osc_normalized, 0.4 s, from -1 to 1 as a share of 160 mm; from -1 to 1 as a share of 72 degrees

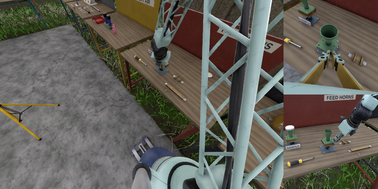R 768 389 111, 55 -2 -83, -4 -100 0, 8. Camera 43 242 710, 49 25 -84, 45 -89 0

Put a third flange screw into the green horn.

[0.003, -0.005, 0.000, 0.000, 0.039, 0.030, 1.00]
